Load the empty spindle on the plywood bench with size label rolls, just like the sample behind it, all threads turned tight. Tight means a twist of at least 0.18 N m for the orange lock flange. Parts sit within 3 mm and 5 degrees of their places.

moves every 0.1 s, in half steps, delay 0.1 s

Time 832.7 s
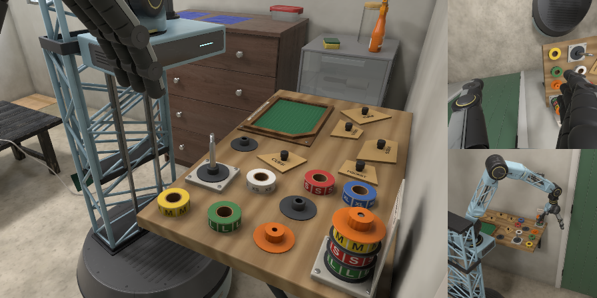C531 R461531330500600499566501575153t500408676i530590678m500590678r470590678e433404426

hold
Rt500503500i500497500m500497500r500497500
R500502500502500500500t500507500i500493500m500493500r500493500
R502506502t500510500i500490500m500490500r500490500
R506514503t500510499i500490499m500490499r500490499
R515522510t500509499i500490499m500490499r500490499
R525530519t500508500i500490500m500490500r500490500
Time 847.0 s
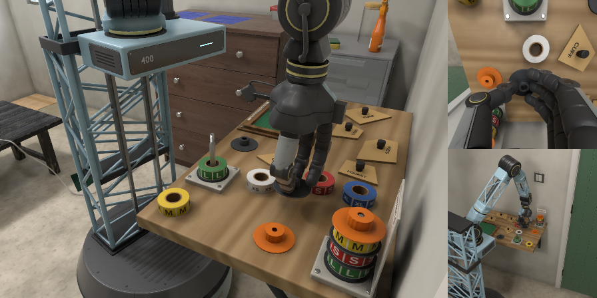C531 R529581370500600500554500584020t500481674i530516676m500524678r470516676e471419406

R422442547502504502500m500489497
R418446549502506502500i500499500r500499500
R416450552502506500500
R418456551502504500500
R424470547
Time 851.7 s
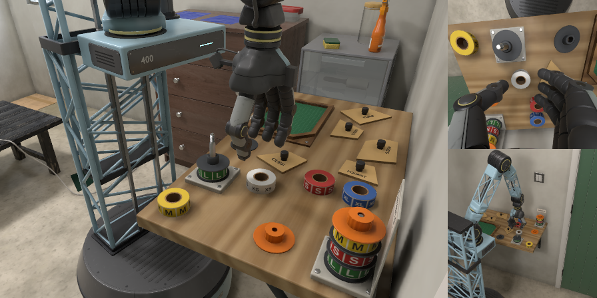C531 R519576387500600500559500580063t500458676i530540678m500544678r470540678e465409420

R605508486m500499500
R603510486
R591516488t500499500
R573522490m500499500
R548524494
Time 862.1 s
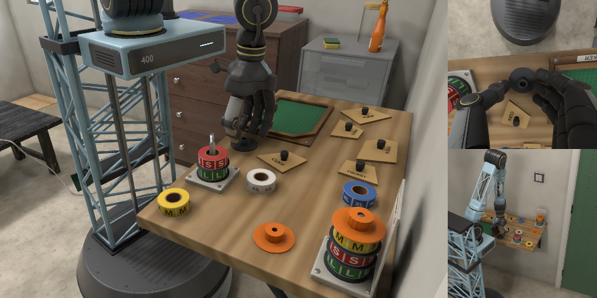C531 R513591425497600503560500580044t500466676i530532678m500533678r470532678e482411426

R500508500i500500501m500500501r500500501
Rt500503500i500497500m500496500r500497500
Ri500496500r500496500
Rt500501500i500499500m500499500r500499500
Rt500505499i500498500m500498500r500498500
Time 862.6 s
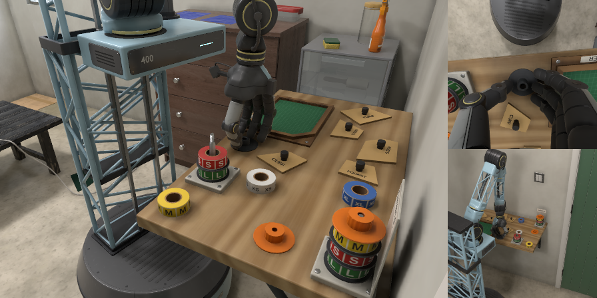C531 R513593425497600502560500580035t500471675i530529678m500529678r470529678e486412425

Rt500501500
Rt500504500i500495500m500495500r500495500
Rt500506501i500492500m500492500r500492500
R500500500500498500500t500504500i500490500m500495500r500490500
Rt500504500i500495500m500495500r500495500
Rt500505500i500496500m500495500r500496500
Rt500502500i500499500m500499500r500499500
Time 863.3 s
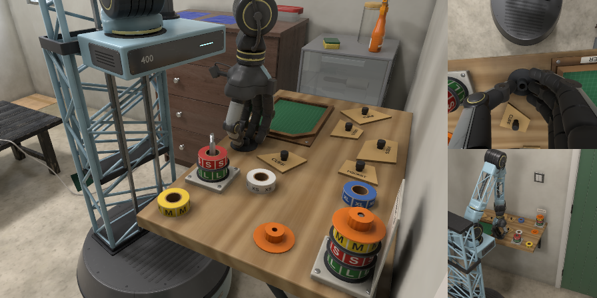C531 R513593425497600502559500581024t500475676i530520678m500522678r470520678e486412425

Rt500506498i500497499m500497499r500497499
R500500500500498500500t500510496i500496498m500495498r500496498
R500498500t500510496i500496498r500496498
R500492500t500509497i500496499m500492498r500496499
R497480496m500491497
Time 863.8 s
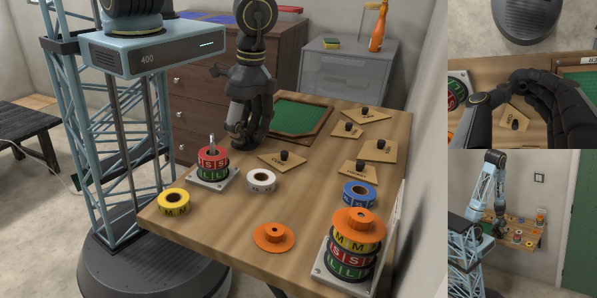C531 R513593425497600502558500581019t500480674i530516676m500522678r470516676e485412425

R495464491m500490497
R487446476m500489496e430468520
R476432457t500506498e421460539
R470426443502502500500t500505498e424460553
R467428436t500505499m500489497e437464555
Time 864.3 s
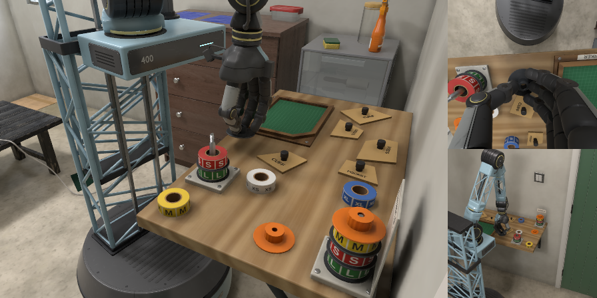C531 R509580418497600502558500581018t500481674i530513676m500522679r470513676e472405430

R464432430m500490497e444472548
R462436426t500505499
R459442423500502500500
R462450424t500505499i500500501r500500501
R467472432t500504499i500501501r500501501
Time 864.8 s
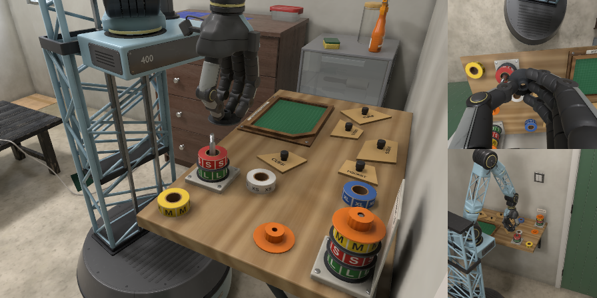C531 R500563400497600503559499581019t500480675i530513676m500522679r470513676e456398441

R472492445m500492498
R482510468t500504499m500493498
R492518485t500503499
R500516498t500502499i500501500m500494498r500501500
R502508500i500502501r500502501
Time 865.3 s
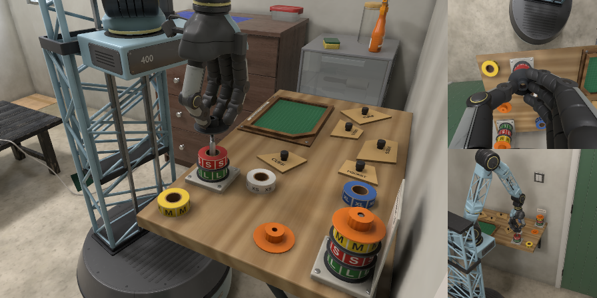C531 R495563390497600503559500581019t500479676i530514677m500522679r470514677e453399438

Rt500501500m500495499
Rm500494499
Rt500502499
Rm500495499
Rm500496499
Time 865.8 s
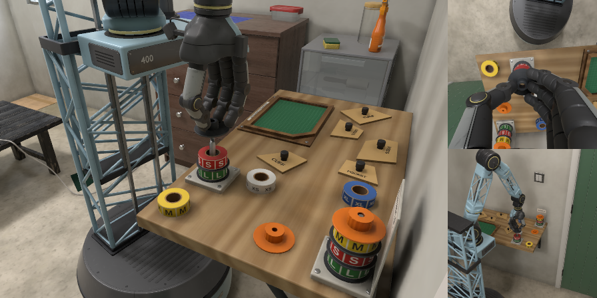C531 R495564390497600502559500580020t500478676i530516678m500520679r470516678e454399437

hold
hold
R500502502
R500506502
R500516502
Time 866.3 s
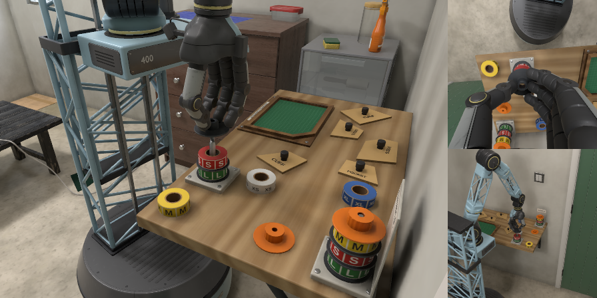C531 R495564390497600502559500581020t500478676i530516678m500521679r470516678e454399437

R500526502
R500538502
R500542500
R500544500
R500538500
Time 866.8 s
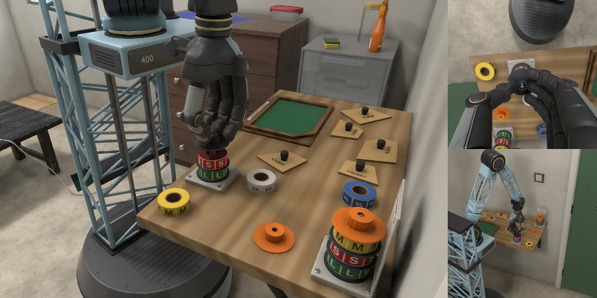C531 R495573390497600503559500580020t500478676i530516678m500521679r470516678e457402430

R498526502
R500512500
hold
R500500500
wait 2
Rt500502500m500498499
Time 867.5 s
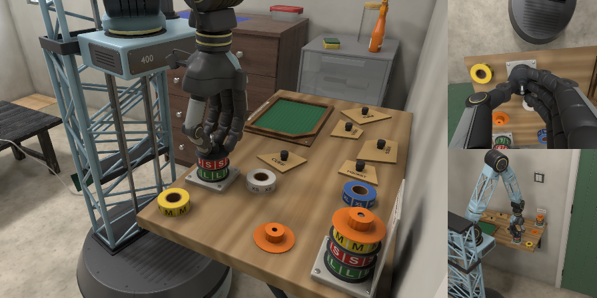C531 R495577390497600502559500581020t500478676i530516678m500521679r470516678e460405425

R500498500t500500501m500499500
R500496500t500499500m500501500
R500496500i500501500r500501500
R500494500t500499499i500502500m500501500r500502500
R500490500t500498500i500503500m500502500r500503500
R498476500t500495500i500508500m500504500r500508500
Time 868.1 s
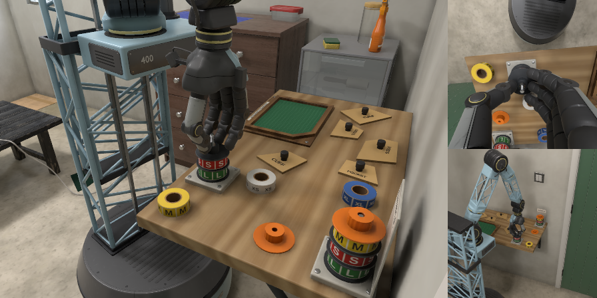C531 R495576390497600502559500580022t500477676i530517678m500522679r470517678e459405426

R496460497t500492500i500511500m500507499r500511500
R485442478500496498500t500489500i500513500m500509499r500513500
R468440460500494498500t500488499i500512500m500510499r500512500
R453468440498494498500t500488500i500512500m500511500r500512500
R444508429498494498500t500488500i500512500m500511500r500512500
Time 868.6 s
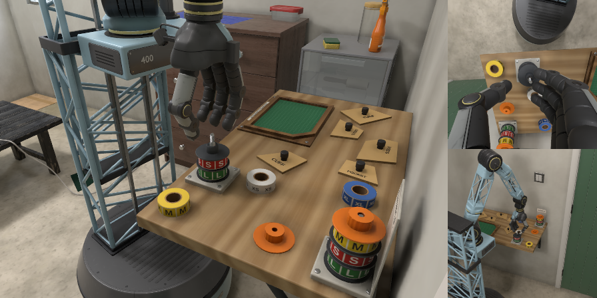C531 R489564383498600501557500582048t500463676i530534678m500534678r470534678e451400434

R446544427500492498500t500490500i500510500m500509500r500510500
R449560434498492498500t500494500m500506500
R461564451498494498500
R476560469
R486548484
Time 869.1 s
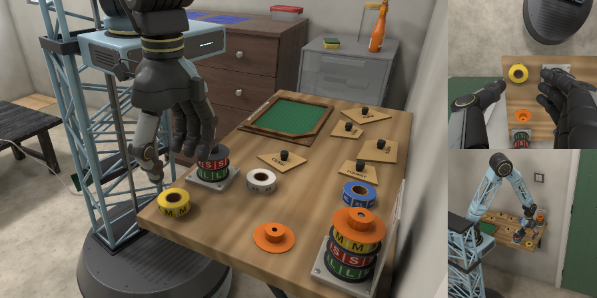C531 R479576369500600501552499585065t500455676i530543678m500543678r470543678e447407419

R495534495
R500516500
R500508500
hold
hold
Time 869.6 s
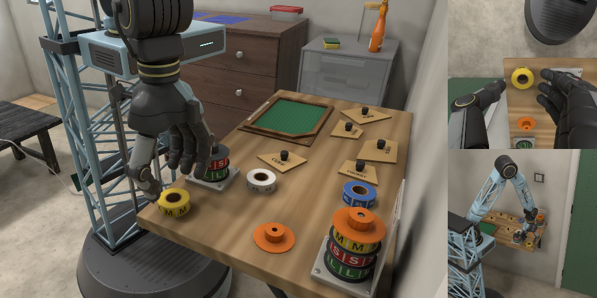C531 R477583367500600500552500585066t500454676i530543678m500543678r470543678e448411411

hold
R502504500
R502510500
R502526498
R502540498
R500542498
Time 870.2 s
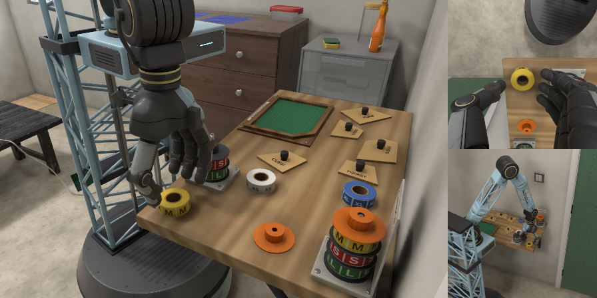C531 R478588367500600501552500585066t500454676i530543678m500543678r470543678e451414407

R500532500
R500518502
R500508500
hold
R500500500
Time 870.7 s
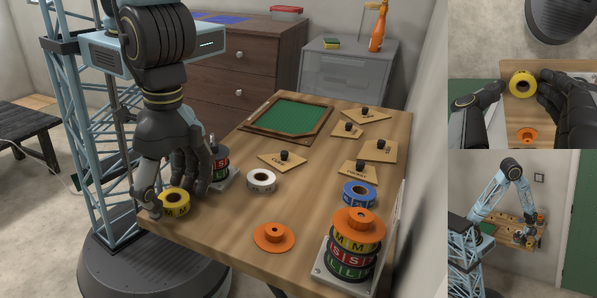C531 R478592367500600500552500585066t500454676i530543678m500543678r470543678e453417403

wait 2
Rt500502500i500498500m500498500r500498500
Rt500505500i500495500m500495500r500495500
hold
Rt500505500i500495500m500495500r500495500
R500500500500502500500t500505500i500495500m500495500r500495500
Rt500503500i500499500m500498500r500499500
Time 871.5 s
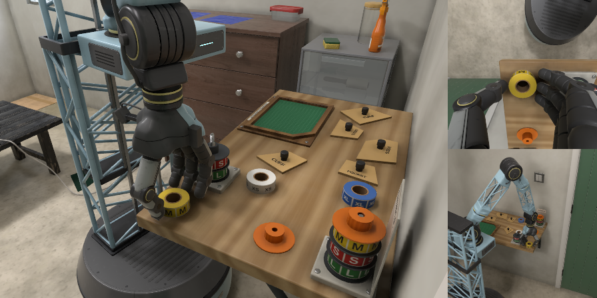C531 R478592367500600500552500585057t500459676i530539678m500539678r470539678e453417403

Rt500506499i500498500m500497500r500498500
Rt500510498i500496499m500495499r500496499
R500496500t500511497m500494498
R500492500t500510498i500495499m500491498r500495499
R500476502t500507499i500497500m500491499r500497500
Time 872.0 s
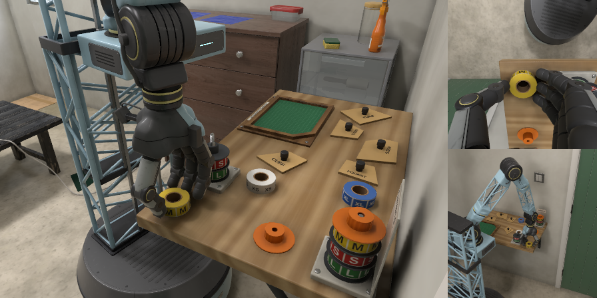C531 R478592367500600500553500585052t500464675i530534677m500539678r470534677e453417403

R503458504t500504499i500499500m500492499r500499500
R508430511500504500500t500502500i500501501r500501501
R517412524500506500500t500501500i500502501m500493499r500502501
R529406538500506500500t500501500
R539414551500506500500t500501500i500502500m500494499r500502500
